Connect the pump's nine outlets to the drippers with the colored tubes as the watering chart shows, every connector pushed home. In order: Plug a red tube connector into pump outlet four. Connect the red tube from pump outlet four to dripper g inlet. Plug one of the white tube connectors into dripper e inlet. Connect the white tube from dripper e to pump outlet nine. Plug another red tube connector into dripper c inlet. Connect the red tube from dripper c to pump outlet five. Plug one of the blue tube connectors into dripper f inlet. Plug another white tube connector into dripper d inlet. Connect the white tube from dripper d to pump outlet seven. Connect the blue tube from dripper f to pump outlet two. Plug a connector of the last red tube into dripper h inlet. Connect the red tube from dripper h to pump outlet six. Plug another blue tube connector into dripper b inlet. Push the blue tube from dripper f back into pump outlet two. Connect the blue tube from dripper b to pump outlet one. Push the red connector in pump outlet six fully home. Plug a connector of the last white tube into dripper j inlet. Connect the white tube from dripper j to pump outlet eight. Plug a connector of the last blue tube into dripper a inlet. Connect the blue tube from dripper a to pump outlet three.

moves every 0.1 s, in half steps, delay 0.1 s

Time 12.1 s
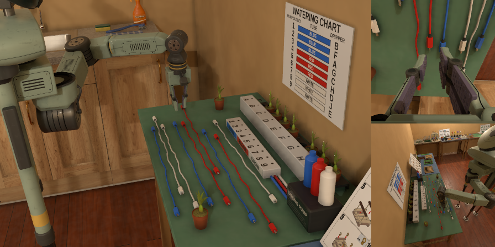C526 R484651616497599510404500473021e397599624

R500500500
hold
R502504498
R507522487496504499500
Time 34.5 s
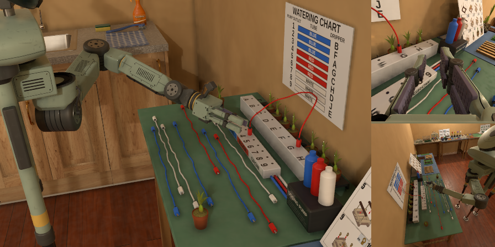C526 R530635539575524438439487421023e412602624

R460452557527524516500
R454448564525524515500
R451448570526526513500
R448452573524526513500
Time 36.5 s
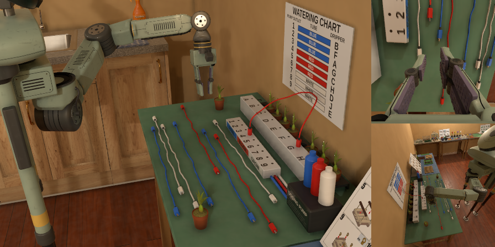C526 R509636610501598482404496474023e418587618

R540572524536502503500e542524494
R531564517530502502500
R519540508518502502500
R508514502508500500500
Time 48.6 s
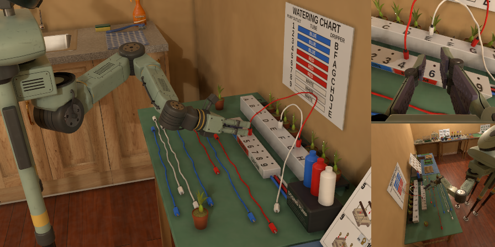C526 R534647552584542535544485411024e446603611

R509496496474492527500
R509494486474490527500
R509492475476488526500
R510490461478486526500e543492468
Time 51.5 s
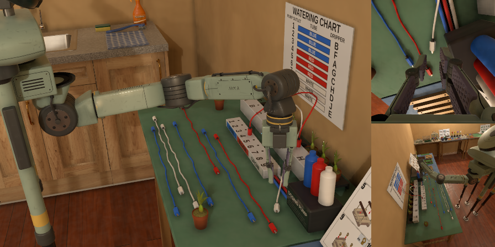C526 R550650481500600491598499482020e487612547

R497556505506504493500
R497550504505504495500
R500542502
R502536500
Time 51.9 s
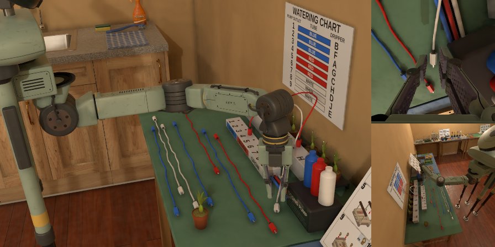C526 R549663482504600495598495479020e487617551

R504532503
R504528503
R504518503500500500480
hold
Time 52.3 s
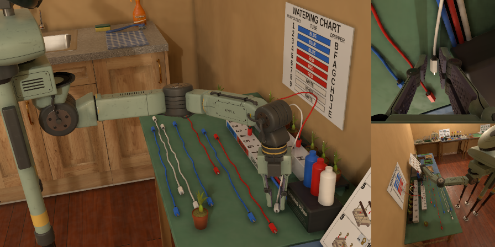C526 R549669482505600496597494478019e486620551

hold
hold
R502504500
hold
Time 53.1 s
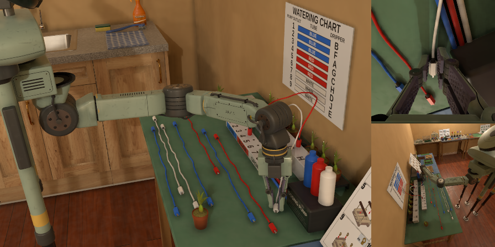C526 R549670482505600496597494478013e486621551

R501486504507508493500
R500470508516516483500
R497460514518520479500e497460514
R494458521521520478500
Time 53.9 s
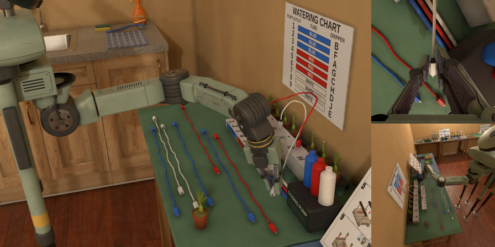C526 R548659489528595513587480456013e485611558

R491472543521520478500
R493474544521518478500e481466541
R495476546521518478500e479468543
R495480546521518478500e477470542
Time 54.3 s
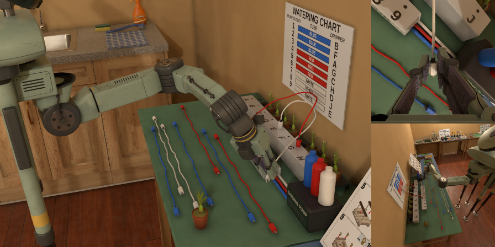C526 R547652498547586521576473440013e481604567

R495486544521518478500
R493488544523518478500
R492492539521518478500
R493496535521518478500
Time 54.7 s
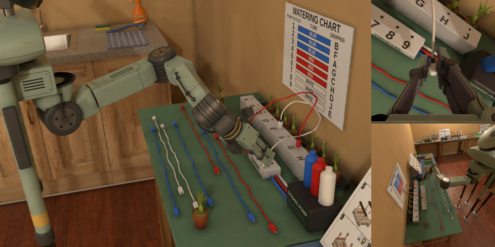C526 R545649508564572527562473426013e476598576

R493502533521518478500
R492504531521516478500
R492506529521516476500
R492506527521516476500
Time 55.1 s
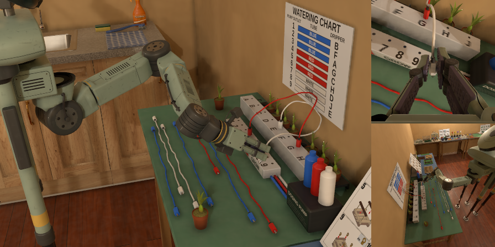C526 R544649514577558527548476416013e471595583

R493506523521516476500
R496506522521516476500e487486512
R498508518521516476500
R503508517521514476500
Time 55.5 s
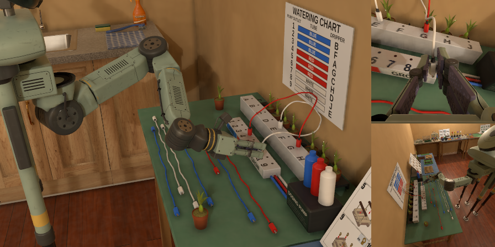C526 R542650520590536524531484407013e468593587

R507506514522512474500
R512506511522512474500e508522502
R521510508518510479500e506538509
R531514508513508484500e505530507
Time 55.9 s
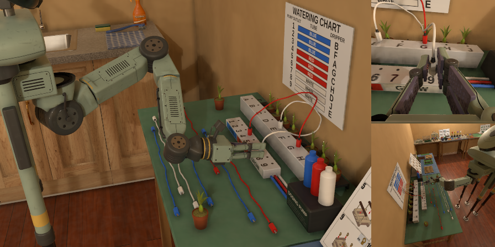C526 R543651523597514519520495402013e468595587

R539514508508504491500e506520499
R540512504e507512497
R524508503
hold
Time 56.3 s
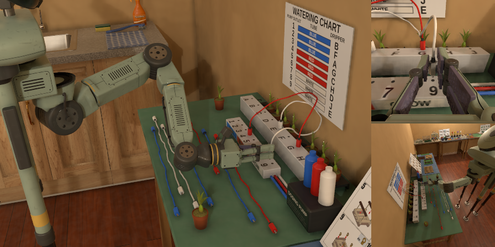C526 R551654525599506516516500401013e470600587

hold
hold
R500508500
R502516500
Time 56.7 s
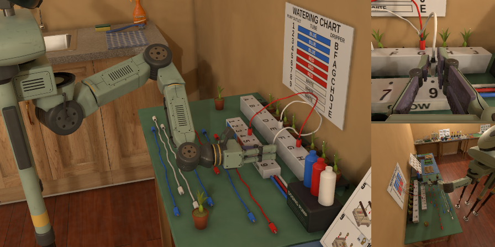C526 R552655525599506516516500401013e470600587

R502518500
R500518500
R500518500
R500522500
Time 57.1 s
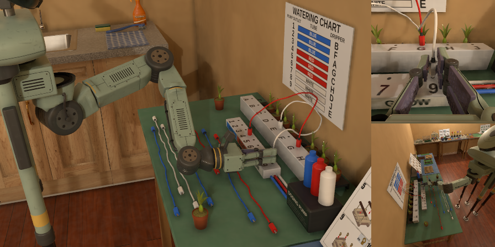C526 R552658525599506516516500401013e471603587

R500526500
R500532500
hold
R500524500
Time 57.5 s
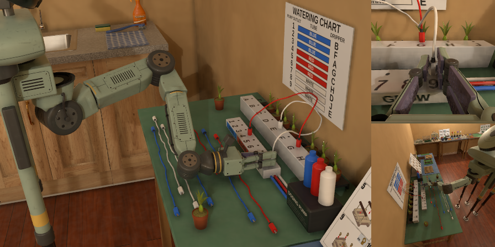C526 R552660525599504516516500401013e472606586

hold
hold
R502508500
R502496500
R500494500
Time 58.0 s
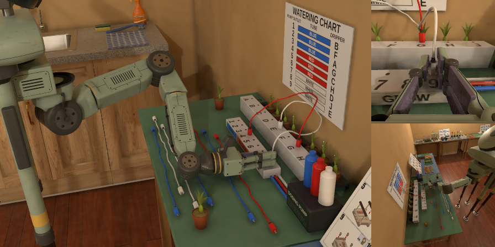C526 R552660525599504516516500401013e471606586

hold
hold
R500498500500500498514
R500500500500500498511
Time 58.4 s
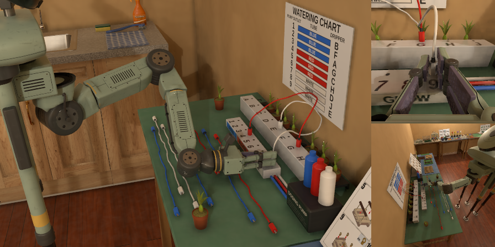C526 R552660525598507516516500401013e471605587

hold
R496502499
R480494496e498488502
R462486494500502502500e493482505
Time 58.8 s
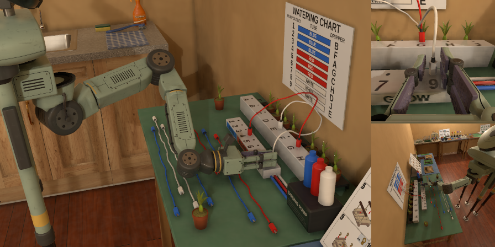C526 R551660525599506516516500401024e471605587

R455484493495506503500e484478517
R458484496491512504500
R471486500488520508500
R484490507483528511500
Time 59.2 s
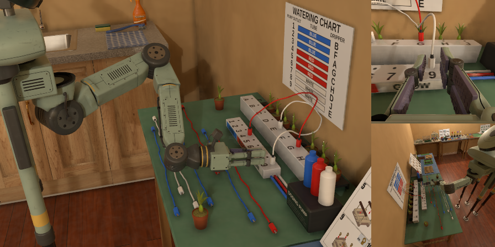C526 R542656524599509509509496401024e468600590

R493492515483532511500e421488578
R496490522486534509500e407498585
R498488532488536508500
R496484540492538509500
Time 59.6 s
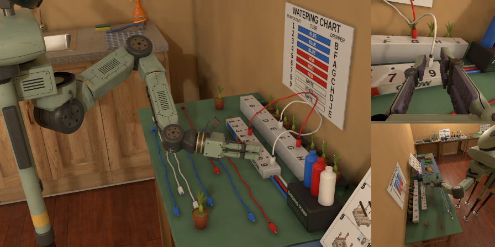C526 R541654527597516485487485402024e452597605

R492480551498538508500
R482476560505538507500
R470472569511536506500
R456470575517534506500
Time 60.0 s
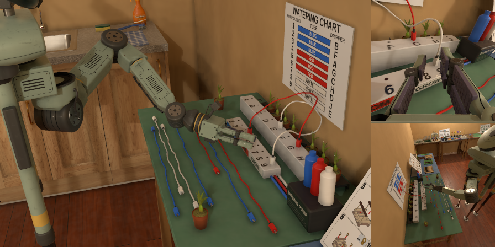C526 R538649538589522459462483409024e429593617

R444468574524530505500
R437468577527526506500
R431470578531524506500
R429474577531522508500
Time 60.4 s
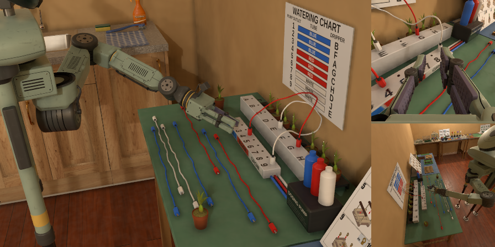C526 R525643554578534447445497417024e402596624

R428476581531520510500
R428478583531520510500
R432484586530520512500
R437490587530520514500
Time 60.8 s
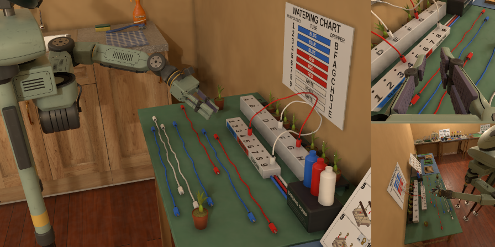C526 R509638571567552447433511427024e382597623

R441494592530520514500
R446496593529520516500
R451502598529520518500
R457506601527520518500
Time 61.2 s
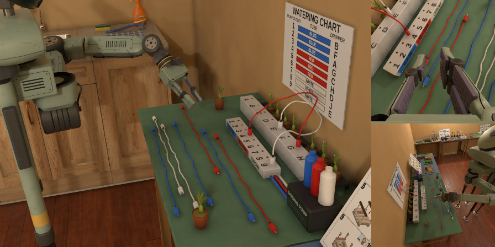C526 R498637588554568451423517438024e374596620

R460510606527520518500
R466514605529518520500e529472498
R474518607528518522500e539470500
R480520610528518522500e549476502
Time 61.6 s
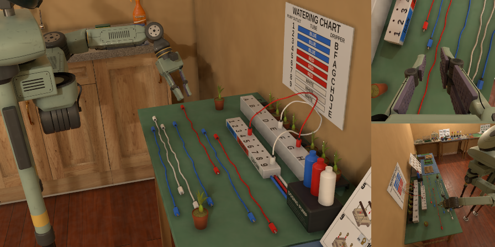C526 R489639610538583459413517453024e376592620

R486524607528518522500e555482503
R491526606529518520500e558488504
R495528603531516520500e560492504
R499530598531514520500e560502504
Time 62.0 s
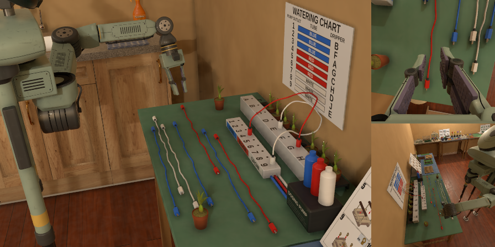C526 R485644636517595475405509470024e387589621

R505530587533512519500
R507530577533510517500
R507526558536510515500e533492497
R505522538534508511500e514504501
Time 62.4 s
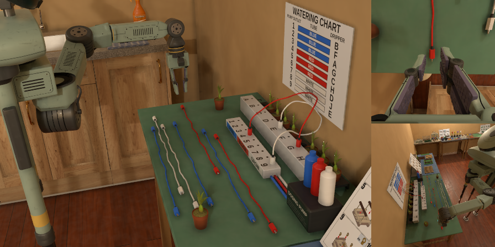C526 R485651654502600496402501480024e399589621

R504512519524504505500e504508503
Re500506502
hold
R500500500
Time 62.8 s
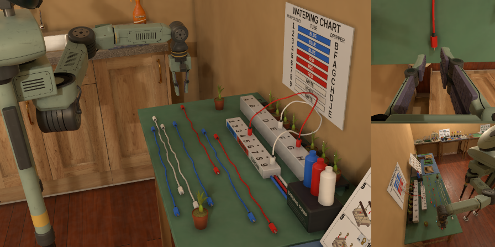C526 R486653657499599510402500483024e401590622

R500504500500500500497
R500524490496500499500
R502546480492500498500
R503552476492502498500
R502548478492502498500
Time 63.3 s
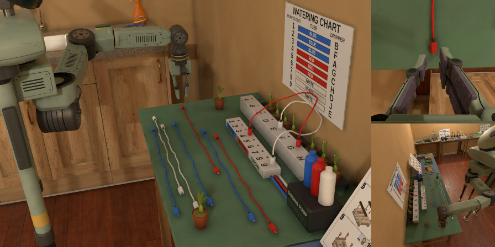C526 R486658655499600507402500483021e400592622

R500542488
R501536496
R502530498
R500524500
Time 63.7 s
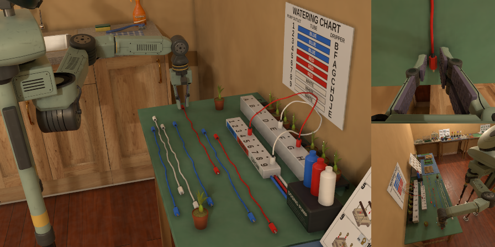C526 R486667652500600504401500483021e400597624

R500514500
R500506500
hold
R500506500500500500479
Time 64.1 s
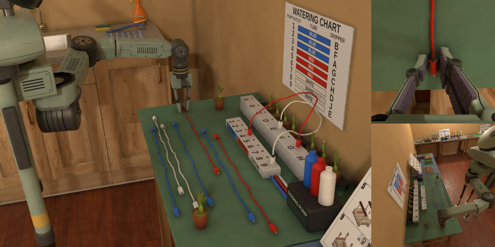C526 R486669652500600504401500483021e400598624

hold
R500506500500500500500
hold
hold
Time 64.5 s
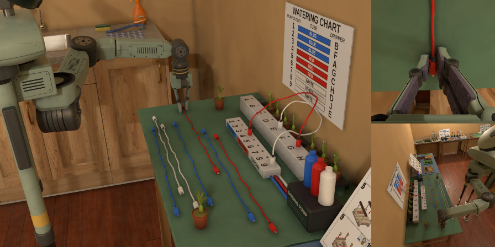C526 R486670652499600503401500484014e400598624

hold
hold
hold
hold
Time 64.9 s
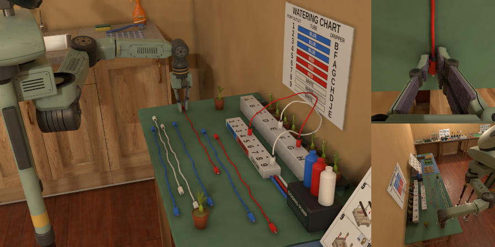C526 R486670652499600503401500484013e400598624

hold
R501492496486498491500
R502476492473496482500
R500464490467496479500
R499460484467496481500
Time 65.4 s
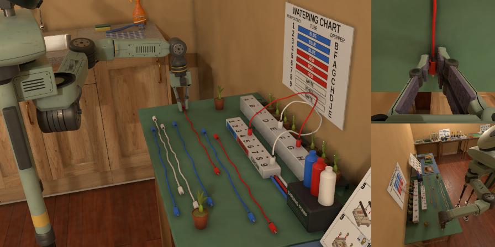C526 R486668651506600494402505482013e398601625

R500458480465494481500
R501454476465494481500
R502454472467492481500
R500452467467492481500
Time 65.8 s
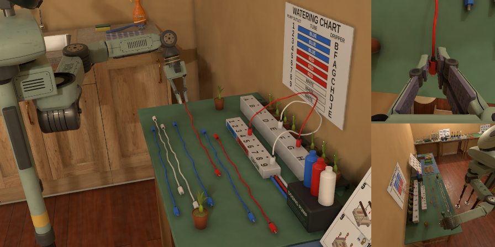C526 R486658647521593471404514476013e392605625

R503450464467490481500
R506448460467490481500
R511448457467490481500
R513450454469488480500
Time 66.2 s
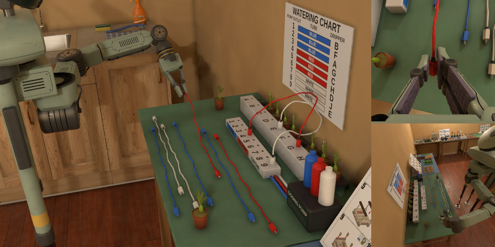C526 R487647639536580452409520465011e386610626

R519450449469484480500
R521450445471482480500e460526494
R528452440471480480500e462528494
R534456442473478480500e465528493
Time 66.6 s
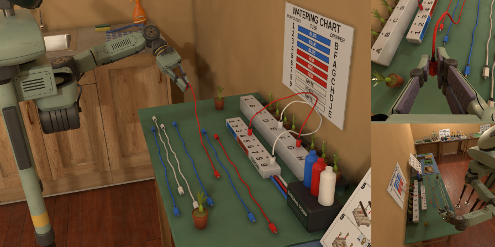C526 R490638630551564442416524452011e379616625

R543464439475476481500
R549474439479474482500
R555482438481470482500
R559490439481468484500
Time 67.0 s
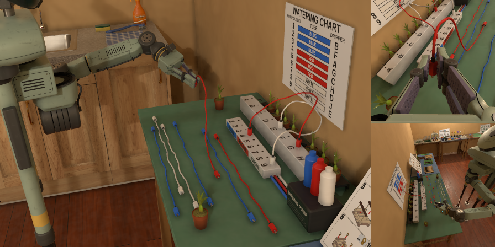C526 R500628615570543443431524432011e373622623

R563502441480468486500
R564514446482468486500
R559524451480468488500
R554532456478470489500
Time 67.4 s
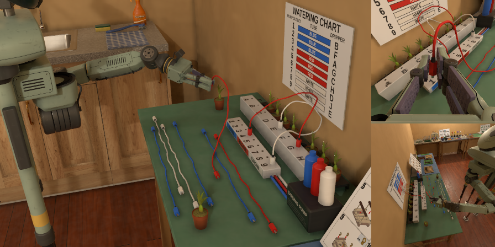C526 R514628603586527457451520415011e372624623

R546536462478472489500
R540540465477472491500
R528540471477470491500
R517534479477470491500e542438504
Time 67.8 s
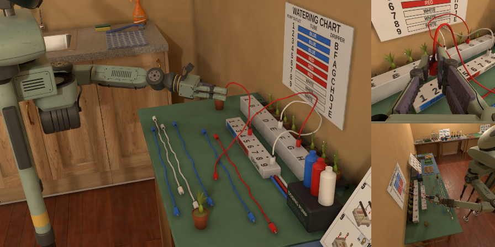C526 R524635594595514473472507404011e377617624

R511530486483468493500e548448504
R508528491489464496500e559450502
R507522497494462499500e570448498
R506516501500462500500
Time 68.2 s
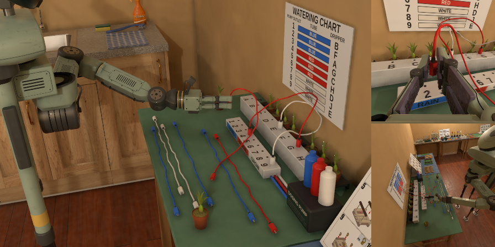C526 R527641591600506495495494400011e387606625

R507512504505460503500
R513510507509462506500
R536508511509472506500
R563508519505482503500
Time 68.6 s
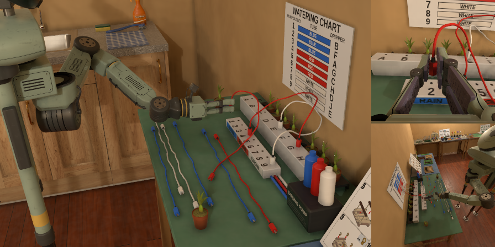C526 R528644592597507523523497403011e403599624

R585508525
R594506529
R589504526e558512487
R577504522
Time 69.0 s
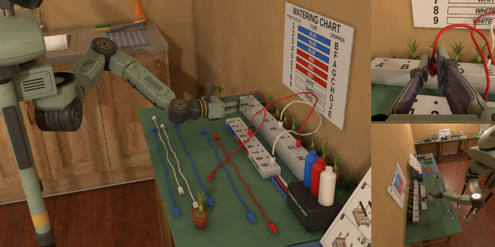C526 R545646597595508531531500405011e419601622

R562504519
R550504514
R527502508
hold
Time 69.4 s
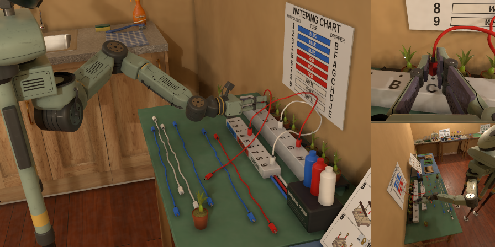C526 R559647602595508531531499405011e428604620

hold
hold
hold
R502506500
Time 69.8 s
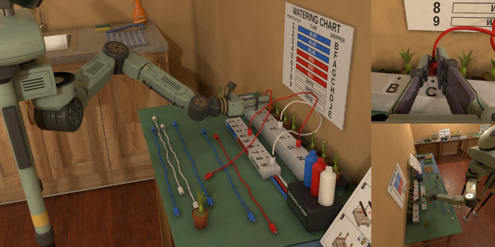C526 R560647602595508531531499405011e428604620

R502514500
R500520498
R498518498
R500518500
